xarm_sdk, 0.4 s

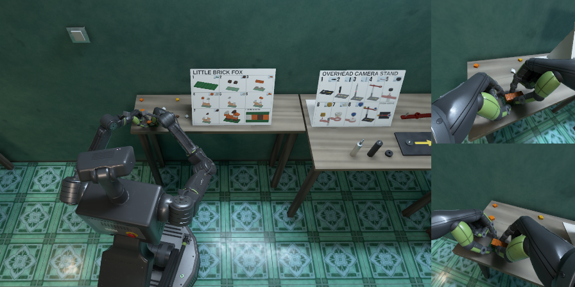R 551 87 807, -6 49 -87, 98 18 3, 4, tips 17 33 124, 16 59 125, 7 45 63, -10 43 56, -22 42 51. L 545 116 794, 10 -66 -75, -99 -15 -1, 11, tips 15 -28 124, 15 -65 126, 7 -43 74, -10 -40 66, -21 -39 59. Base. Camera -354 -431 2108, 54 10 -84, 19 -98 0
right.set_servo_cartesian([551.1, 87.1, 807.2, 177.8, -29.8, 101.3])
right.set_gripper_position(31)
right.move_thumb(17.1, 33.3, 124.5)
right.move_index(15.8, 58.6, 124.8)
right.move_middle(6.5, 44.9, 63.0)
right.move_ring(-10.3, 43.2, 56.1)
right.move_little(-21.8, 42.2, 50.6)
left.set_servo_cartesian([545.0, 116.1, 794.5, -179.6, -41.7, -81.9])
left.set_gripper_position(98)
left.move_thumb(14.8, -28.3, 124.3)
left.move_index(14.9, -65.4, 125.6)
left.move_middle(6.6, -43.3, 73.8)
left.move_ring(-9.7, -40.1, 65.9)
left.move_little(-21.3, -39.2, 59.4)
base.move(0.0, 0.0, 0.0)

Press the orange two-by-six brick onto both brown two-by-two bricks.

right.set_servo_cartesian([552.4, 84.3, 805.9, 177.9, -29.7, 101.3])
right.set_gripper_position(0)
right.move_thumb(17.3, 44.2, 121.5)
right.move_index(17.8, 48.6, 121.8)
right.move_middle(6.5, 44.9, 62.9)
right.move_ring(-10.8, 42.6, 55.6)
right.move_little(-21.3, 42.3, 50.4)
left.set_servo_cartesian([544.9, 116.5, 792.0, -179.7, -41.5, -81.9])
left.set_gripper_position(80)
left.move_thumb(13.9, -31.2, 123.3)
left.move_index(15.0, -63.4, 124.8)
left.move_middle(6.6, -43.2, 73.9)
left.move_ring(-9.8, -40.1, 66.1)
left.move_little(-20.9, -39.3, 59.2)
base.move(0.0, 0.1, 0.0)
